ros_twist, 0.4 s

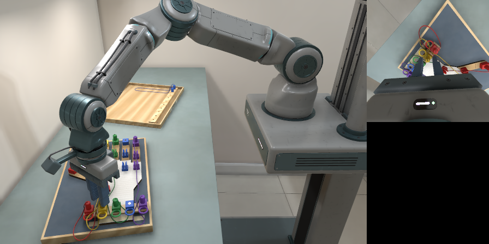R 591 330 81, 1 0 -100, 81 -59 1, 23. Base. Camera 390 839 569, 1 -87 -49, -100 0 -1

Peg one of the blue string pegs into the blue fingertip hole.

twist: {linear: {x: -0.024, y: -0.129, z: 0.072}, angular: {x: 0.00, y: 0.00, z: -0.12}}
gripper: {position: 0.023}
cmd_vel: {linear: {x: 0.000, y: 0.000}, angular: {z: 0.000}}
